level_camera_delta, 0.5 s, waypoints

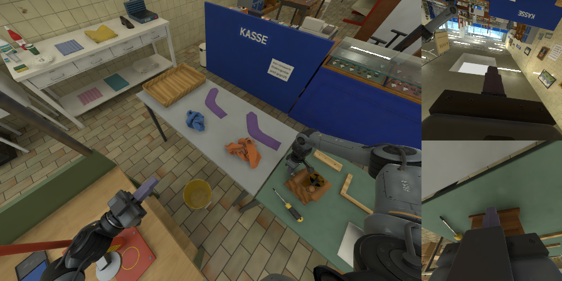R 490 831 300, 13 97 -19, 82 0 57, 0. L -181 444 122, 64 -9 76, -76 0 64, 0. Base. Camera 877, 0 85 53, 100 0 0

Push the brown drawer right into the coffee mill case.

R498496506500500499501 L500500499500500500501
